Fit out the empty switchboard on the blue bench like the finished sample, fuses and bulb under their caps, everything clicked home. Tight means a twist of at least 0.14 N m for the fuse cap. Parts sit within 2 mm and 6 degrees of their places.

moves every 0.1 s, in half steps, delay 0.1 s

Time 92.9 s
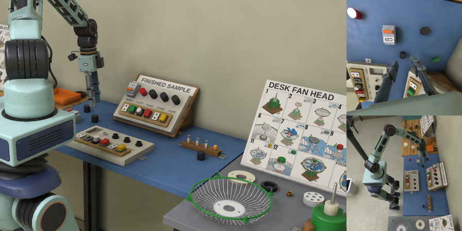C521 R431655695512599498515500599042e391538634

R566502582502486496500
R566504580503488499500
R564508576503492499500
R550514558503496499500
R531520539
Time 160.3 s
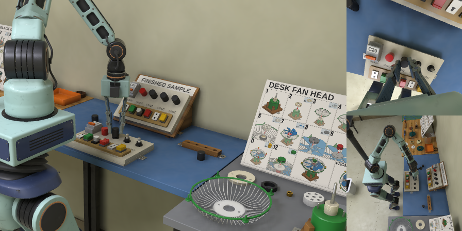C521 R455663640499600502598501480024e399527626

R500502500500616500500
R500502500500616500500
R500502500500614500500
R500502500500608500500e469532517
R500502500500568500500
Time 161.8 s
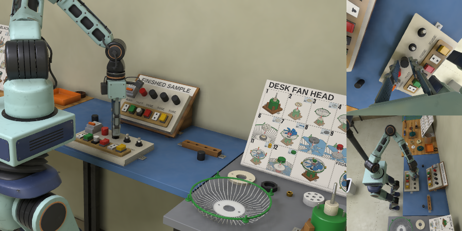C521 R455664640500600501534501406034e391534631

R498500499499388502500
R498500499499384502500e530474484
R500498500500384500500
R500498500500384500500
R500500500500384500500
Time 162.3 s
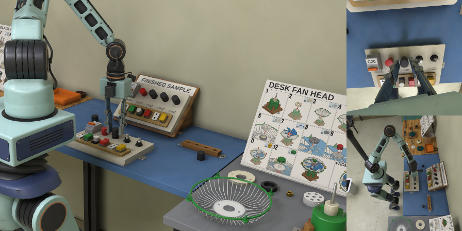C521 R454663640499600501599501484034e400527626

R500500500500386500500e534478482
R500500500500386500500
R500500500500386500500
R500500500500384500500
R500498500499386502500
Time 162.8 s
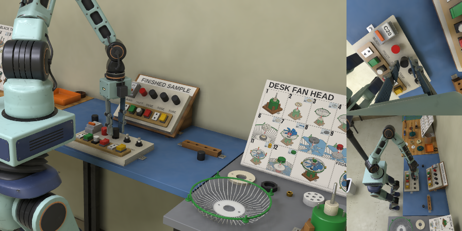C521 R455663640500600501561499580034e410521620

R500498500499384502500e536486480
R502500501500386500500
R500500500500388500500
R500500500500386500500
R500500500500386500500
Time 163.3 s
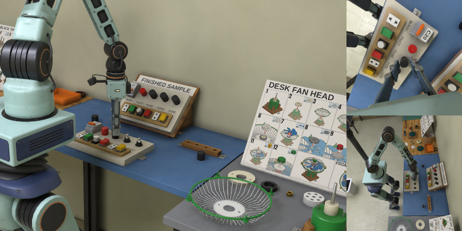C521 R455663640500600501458500591034e420517615

R500500500500386500500
R500500500499386502500
R500500500499386502500e531496483
R500500500500386500500
R500500500500386500500
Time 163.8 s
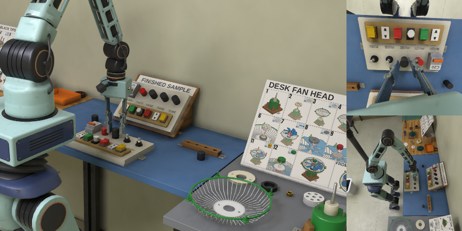C521 R455663640500600500400500506034e429516609

R500500500500386500500
R500500500500386500500
R500500500500386500500
R500500500500386500500
R500500500500386500500
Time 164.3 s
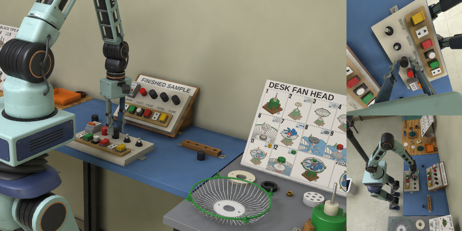C521 R455663639501600500448500415034e438515604

R500500500500386500500e528504484
R500500500500384500500
R500500500500386500500
R501500498500386500500
R500502500500394500500
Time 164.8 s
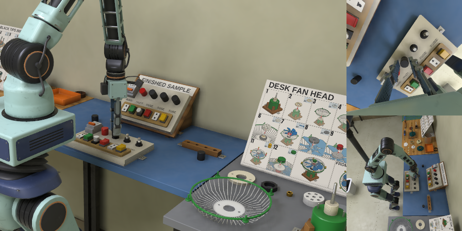C521 R456663639501600500550499414034e447517598

R500502500500434500500
R500500500500476500500
hold
hold
R500500500500502500466
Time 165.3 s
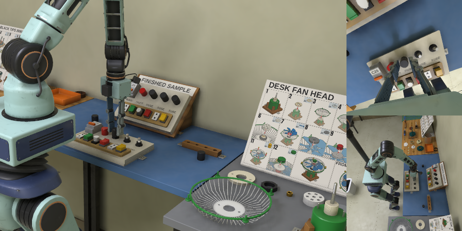C521 R456663639501600500574499433034e450518597

hold
hold
hold
hold
hold
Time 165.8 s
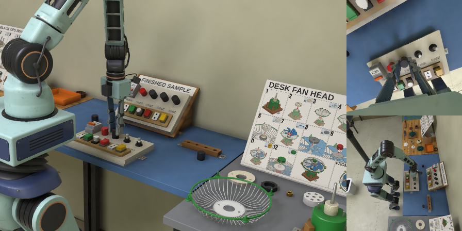C521 R456663639501600500574499432025e449517597

R500500500500508500500
R500500500500548500500
R500500500500592500500
R499500502500612500500
R499500502500614500500
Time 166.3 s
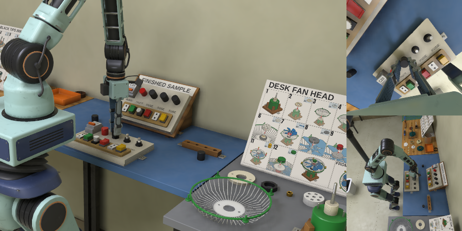C521 R456663639501600500526499403024e445516600

R500500500500614500500e462494523
R500498500500614500500
R500498500500614500500
R500498500501614498500
R500498500501614498500
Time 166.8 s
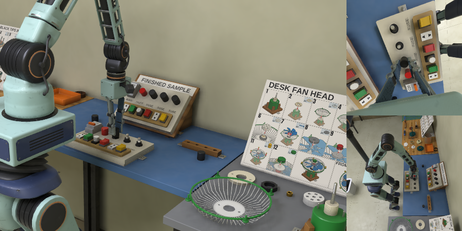C521 R455663639500600500427500431024e436516605

R500498500500616500500
R500498500500614500500
R500498500500612500500
R500498500500614500500
R500498500500614500500
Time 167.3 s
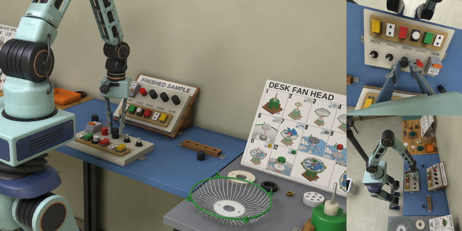C521 R455664640500600501405499531024e428516610

R500498500500616500500
R500498500500616500500e455506525
R500498500500616500500
R500498500498616499500
R500496500500614500500
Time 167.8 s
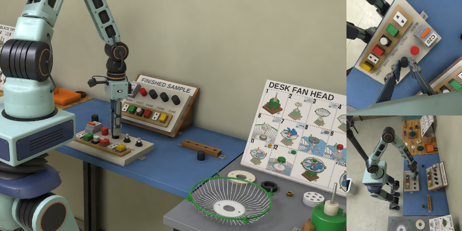C521 R455664640499600501485499599024e417518617

R500496500500612500500
R498496499498614499500
R498496499498616499500
R498496499500614500500
R498496499500614500500
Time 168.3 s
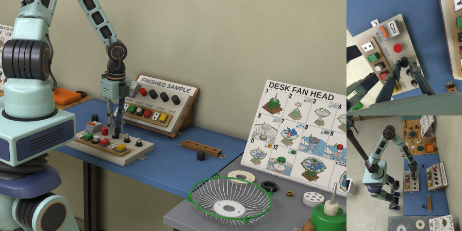C521 R455664640499600502579500561024e408522622

R498496499500614500500
R498496499500616500500
R498496499500614500500
R498496499500616500500
R498496499500616500500e459530520
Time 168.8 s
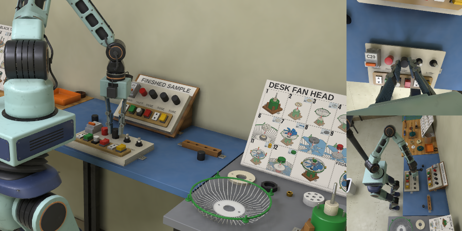C521 R454664640500600502591501459024e398528627

R500496500499616502500
R499496502500616500500
R499496502500606500500
R499496502500568500500
hold
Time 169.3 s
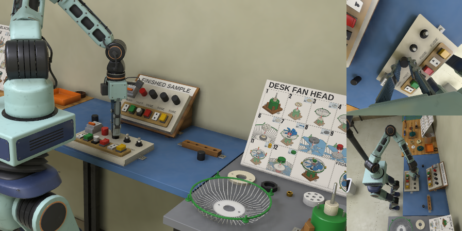C521 R454664640499600501521502402024e390535631

hold
hold
R500496500500500500510
R500496500500500500509
hold
hold
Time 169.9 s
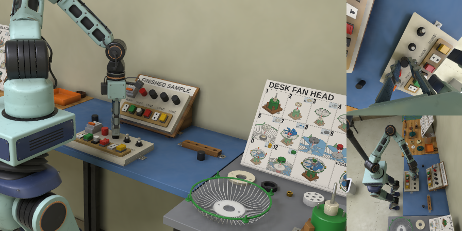C521 R454663641499600502519502402034e390535631

R501500498500472500500
R499500497500428500500e515486491
R498500499500396500500
R500500500500384500500
R500500500500386500500
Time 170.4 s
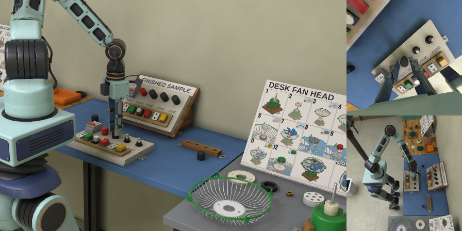C521 R454663640499600502569502428034e395530629

R500500500500384500500e530476484
R500498500500386500500
R500498500500384500500
R500500500500386500500
R500500500500386500500
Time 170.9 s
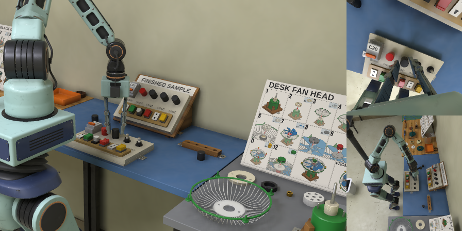C521 R454663640499600501596500528034e404524623

R500500500500386500500
R500500500500386500500e534484480
R501500498500386500500
R500498500500386500500
R500498500500386500500
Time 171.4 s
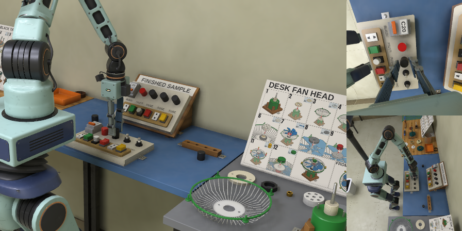C521 R455663640500600501522499598034e415519618

R500500500500384500500
R500500500500386500500
R500500500500386500500
R500500500497386501500
R500500500498386499500e528496486
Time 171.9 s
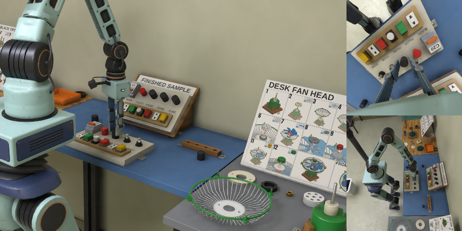C521 R455663640500600501424499564034e425516612

R500500500500388500500
R500500500500386500500
R502500501500386500500
R500500500500388500500
R500500500499386502500e529500482
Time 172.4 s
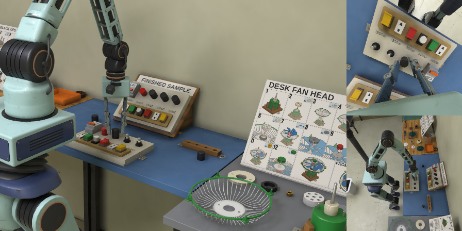C521 R455663639501600500407501463034e433515607

R500500500499386502500
R500500500500386500500
R500500500500386500500
R500500500500384500500
R500500500500386500500
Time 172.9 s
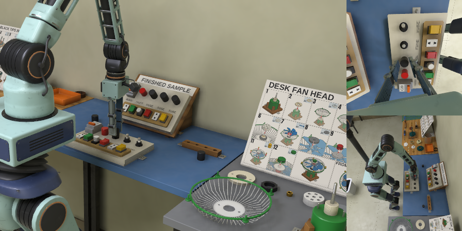C521 R455663639501600500489500401034e442516601

R500500500500388500500
R500500500500386500500e532506481
R500500500500412500500
R500500500500458500500
R500500500500490500500
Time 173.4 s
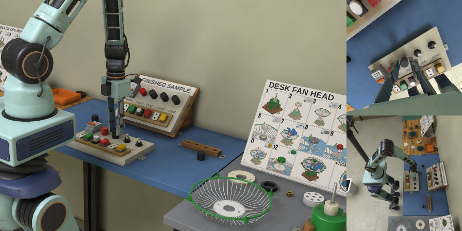C521 R456663639501600500573499431034e449517597

hold
hold
R500500500500502500466
hold
hold
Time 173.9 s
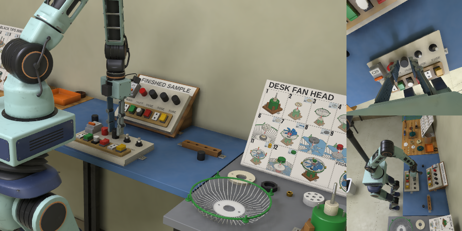C521 R456663639501600499573499432028e449517597

hold
hold
R500500500
R500500500500524500500
R500500500502568501500
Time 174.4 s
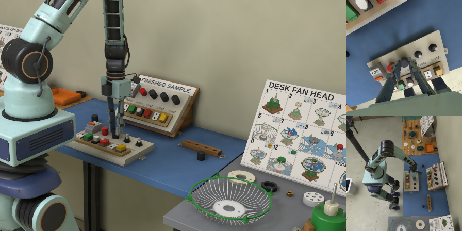C521 R456663639501600500569499427024e448517597

R500500500500598500500
R500500500500606500500
R500500500500610500500
R500500500500608500500
R500500500500608500500
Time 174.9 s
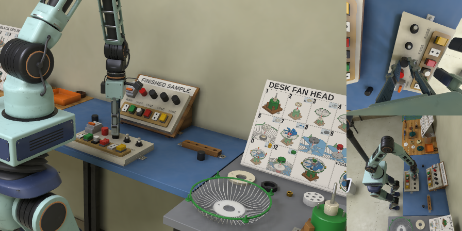C521 R456663639500600500478500403024e441516602

R502500501500608500500
R500500500500608500500e463498521
R500500500500608500500
R500500500500610500500
R500498500500610500500
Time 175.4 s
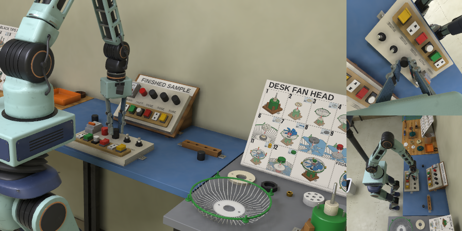C521 R455663639500600500405500468024e432516607

R500498500500610500500
R500498500500610500500
R500498500500608500500
R500498500500606500500
R500498500500610500500
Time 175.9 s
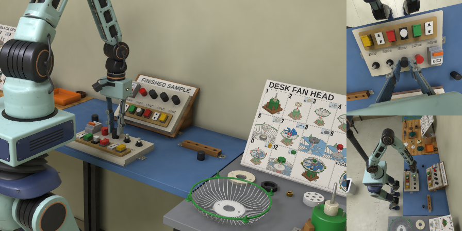C521 R455663640500600501424499565024e424516612

R500498500500608500500
R498498499500608500500
R498498499500608500500
R498498499500608500500
R498498499500608500500
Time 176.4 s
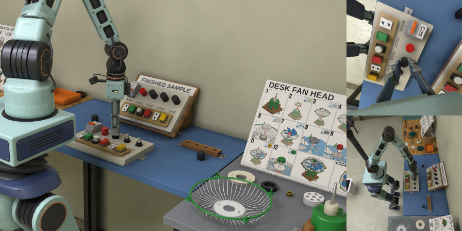C521 R455664640499600501516499599024e415519618

R498498499500608500500e455516525
R498498499500612500500
R498498499500610500500
R500498500500612500500
R498498499500612500500
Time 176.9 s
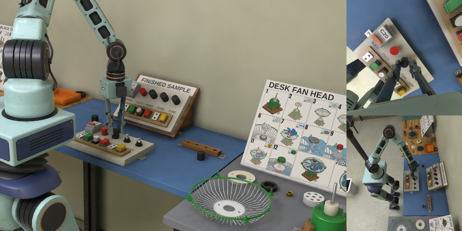C521 R454663641499600502592500539025e404524624

R498500499500612500500
R499500497499612502500
R498500499499612502500
R498500499498588499500
R498500499498544499500
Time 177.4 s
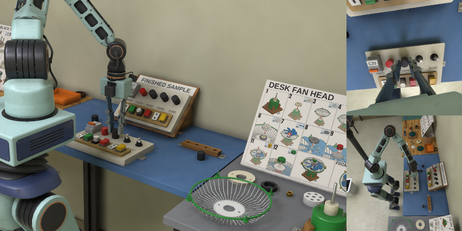C521 R455663641499600502584501446025e396530628

hold
hold
R497502501500500500515
hold
hold
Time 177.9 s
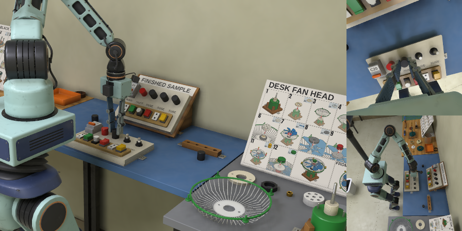C521 R455663641500600501581501442024e395530628

hold
hold
hold
R501500498
Re497504501
